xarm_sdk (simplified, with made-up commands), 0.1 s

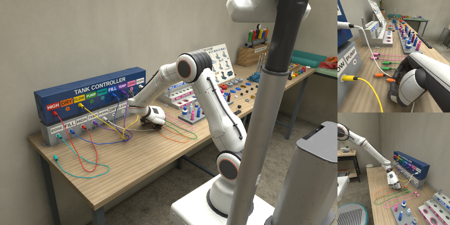R 723 -129 -1, 50 -11 -86, -21 -98 0, 0, tips 25 52 155, 26 83 156, 9 61 105, -14 57 94, -30 55 84. Base. Camera -295 652 746, 66 -60 -46, -65 -76 6
arm.set_servo_cartesian([723.5, -129.0, -1.1, 179.7, -30.7, -12.1])
arm.set_gripper_position(0)
arm.move_thumb(24.8, 52.3, 154.7)
arm.move_index(25.5, 83.0, 156.4)
arm.move_middle(9.2, 61.4, 105.3)
arm.move_ring(-14.3, 57.5, 93.8)
arm.move_little(-30.2, 55.4, 84.4)
base.move(0.0, 0.0, 0.0)

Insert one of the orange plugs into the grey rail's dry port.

arm.set_servo_cartesian([722.4, -127.3, 2.2, 179.9, -30.6, -12.2])
arm.move_thumb(25.8, 64.0, 148.6)
arm.move_index(27.6, 69.8, 150.3)
arm.move_middle(9.2, 60.9, 99.9)
arm.move_ring(-14.3, 57.5, 90.4)
arm.move_little(-29.7, 55.9, 81.0)
base.move(0.2, 0.0, 0.0)
